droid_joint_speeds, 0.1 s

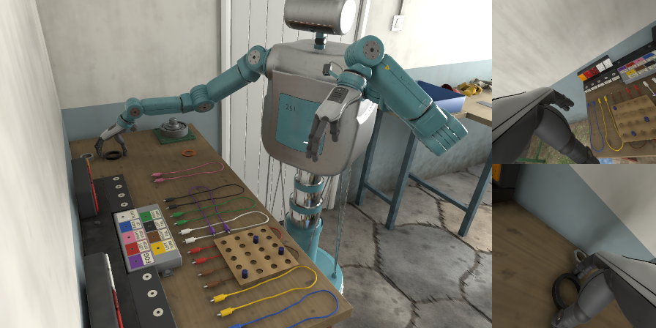R joints 28 46 9 54 29 -54 13, 480 -678 864, 1 -2 -100, 76 -65 2, 80, tips 15 -1 124, 21 95 125, 4 94 125. L joints 83 50 -42 113 65 -107 46, 489 265 1215, 0 0 -100, -100 0 0, 96, tips 15 12 123, 21 -106 124, 4 -106 125. Torso joints 355. Base. Camera 1197 582 1578, -69 -53 -49, -62 78 3

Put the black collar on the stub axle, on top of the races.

[0.01, 0.00, -0.01, -0.03, 0.00, 0.02, -0.01, 0.24, -0.002, 0.030, 0.000, 0.000, -0.030, 0.000, 0.000, -0.026, 0.000, 0.00, 0.00, 0.00, 0.00, 0.00, 0.00, 0.00, 0.00, 0.000, 0.000, 0.000, 0.000, 0.000, 0.000, 0.000, 0.000, 0.000, 0.000, 0.000, 0.000, 0.00]
